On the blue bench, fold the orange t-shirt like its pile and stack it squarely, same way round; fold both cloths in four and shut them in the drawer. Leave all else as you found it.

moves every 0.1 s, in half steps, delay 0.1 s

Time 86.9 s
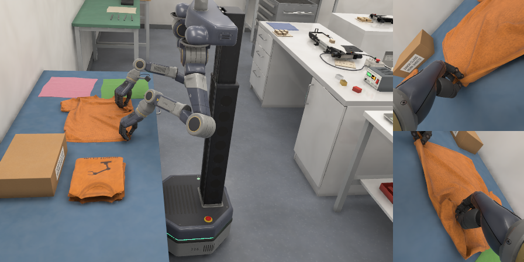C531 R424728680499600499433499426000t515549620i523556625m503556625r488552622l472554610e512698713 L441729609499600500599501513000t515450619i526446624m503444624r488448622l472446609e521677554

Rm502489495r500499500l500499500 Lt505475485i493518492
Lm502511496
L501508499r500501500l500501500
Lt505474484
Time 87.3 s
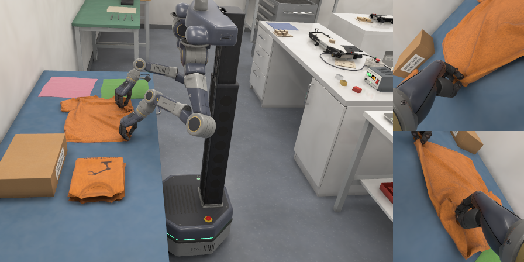C531 R424728680499600499433499426000t514549620i519557625m503556625r488551622l472553610e512698713 L441729609499600499599501514000t516449620i529447624m504444625r488449622l472447609e521677554

Rm501488495 Lm501512495
Lr500501500l500501500
hold
Rt507527483
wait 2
Ri501477490
hold
Rt507528483
Rl500499500
R499504501501500499500r500499500
R499498501 L500504500
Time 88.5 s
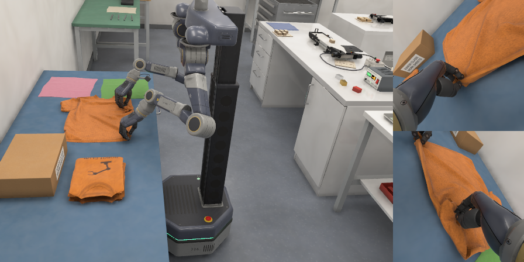C531 R424728680499600500433499426000t513549620i519557626m502556625r488551622l472552610e512698713 L441728609499600499599501514000t516449620i529447624m504444625r488450622l472448609e521677555

R500490503 L500500500
R499478501500502500500 L500494500
R499466501 L500488500
R499464501500502500500 L497484500
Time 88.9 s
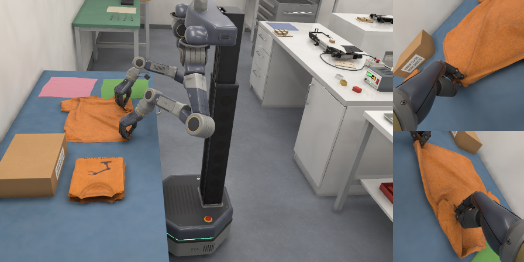C531 R423724681500600500432500427000t513549621i519557626m502556625r488550622l472552610e510698713 L440727609500600500599500514000t516448620i529447624m504444626r488450622l472448609e520677554

R500466503501504499500 L496482499
R497466503503504497500 L494482500500500497500
R494466503503504497500 L493482499
R494466503503508497500 L487482499500500494500
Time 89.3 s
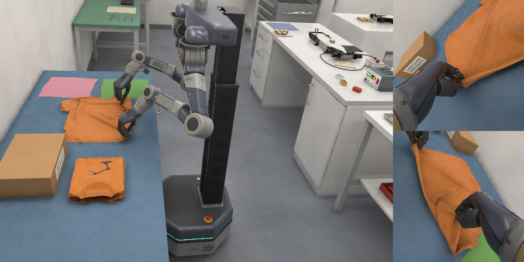C531 R422716681501600502430502429000t513549621i519557626m502556626r488550622l472552610e505699712 L439723608501600500599499514000t516448620i529447624m504444626r488450622l472448609e518678555

R492468503504510496500 L483482497501500493500
R487468504506510494500 L479484499501500493500
R485470505506508494500 L476484499501500493500
R489478503504506496500 L482488499500500494500
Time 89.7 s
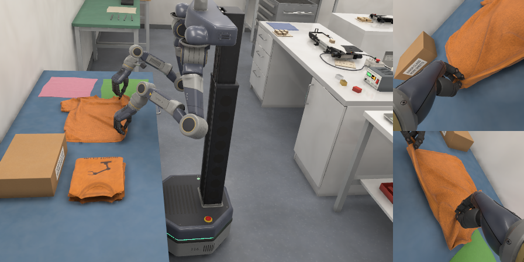C531 R420709682505600505425507434000t513549621i519557626m502556626r488550622l472552610e495700711 L434720608507600501599493514000t516448620i529447624m504444626r488450622l472448609e512681557

R493486502503504497500 L487492499500500497500
R499492501501502499500 L494494500501500499500
hold
R501498501
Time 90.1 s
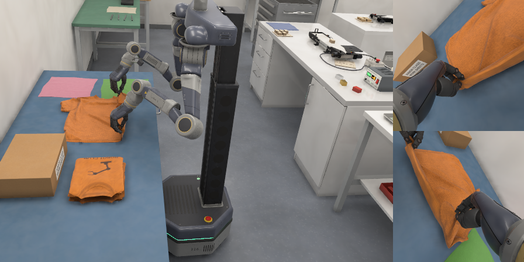C531 R419707682507600506424509436000t513549621i519557626m502556626r488550622l472552610e492700711 L432718608509600501599490513000t516448620i529447624m504444626r488450622l472448609e510681558

hold
hold
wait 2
L501500499
hold
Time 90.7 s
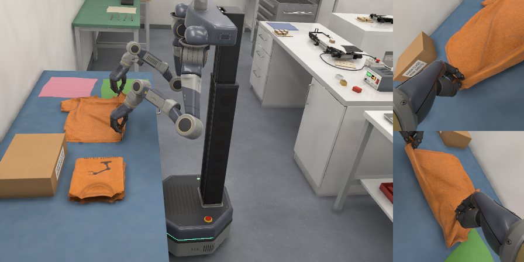C531 R418707682507600506424509436000t513549621i519557626m502556626r488550622l472552610e492700711 L432719608509600501599491513000t516448620i529447624m504444626r488450622l472448609e510681558

hold
L501500501
hold
R497500500501502499500 L499500501
R489500500 L494498500500500497500
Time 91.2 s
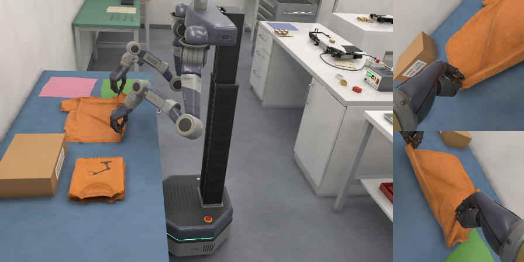C531 R418707682507599507424510436000t513549621i519557626m502556626r488550622l472552610e491700711 L432719607509600501599491513000t516448620i529447624m504444626r488450622l472448609e510681558

R477500500503504494500 L487498499501500493500
R466502501506506491500 L482500496501500490500
R459504499507506490500 L477502495500500489500
R456504499507508490500 L476500496501498487500
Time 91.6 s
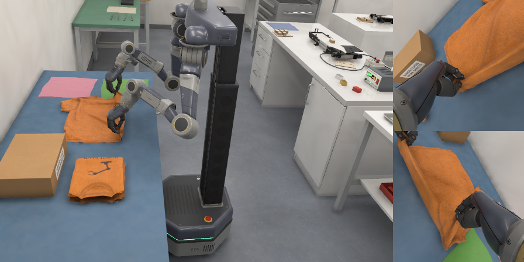C531 R411708682514599510422517440000t513549621i519557626m502556626r488550622l472552610e482699709 L428719607516599502598484513000t516448620i529447624m504444626r488450622l472448609e503682559

R456506499508508491500 L476498496503498486500
R459508499510508490500 L476498496501500487500
R463512498508508489500 L477502498501500487500
R463516498507508490500t507528482m502487494 L479506496501500487500
